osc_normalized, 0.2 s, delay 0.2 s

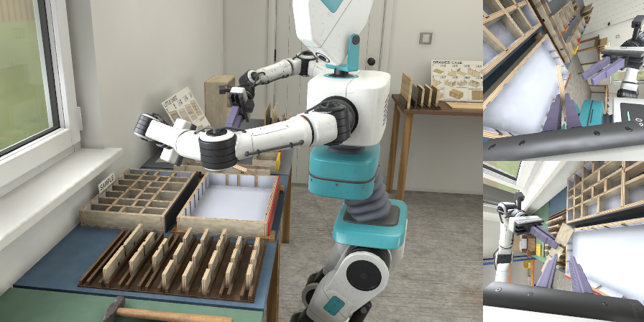R 419 26 241, 0 80 -60, 0 -60 -80, 30. L 435 130 200, -40 -75 -52, -24 -47 85, 9. Base. Camera -151 1438 666, 33 -89 -32, -94 -35 0

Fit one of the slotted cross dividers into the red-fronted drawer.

[0.052, -0.137, 0.082, 0.231, 0.001, -0.007, 0.54, 0.070, -0.177, 0.123, -0.157, 0.053, 0.142, 1.00, 0.000, 0.000, 0.000]
